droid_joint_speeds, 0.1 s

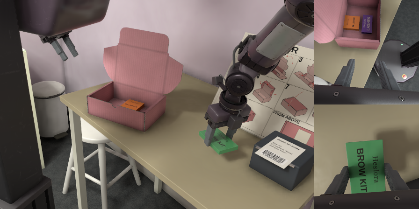R joints -26 79 -16 110 -42 -15 47, 306 -362 72, 14 16 -98, 78 -62 1, 64. L joints 42 79 -68 111 -52 18 27, 370 227 189, -1 -62 -79, -100 1 0, 44. Torso joints 921. Base. Camera -423 -503 551, 80 38 -47, 45 -89 5

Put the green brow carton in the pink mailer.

[0.20, -0.01, 0.25, 0.48, -0.47, -0.41, 1.45, 0.44, 0.00, 0.01, 0.00, 0.02, 0.00, 0.00, 0.01, 0.60, -0.003, 0.000, 0.000, 0.00]
